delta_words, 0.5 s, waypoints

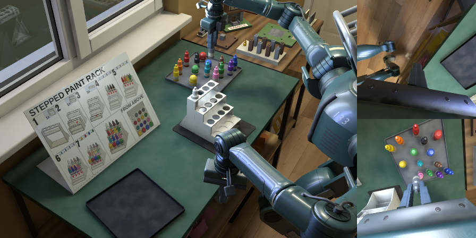R 130 818 1377, -2 100 1, 64 1 77, 17. L 121 883 677, 0 100 0, -97 0 25, 0. Base. Camera 1766, 0 66 75, 100 0 0

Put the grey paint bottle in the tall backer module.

R left 37 up 46 near 192 tipnear 1 close 16 L right 0 B500500500
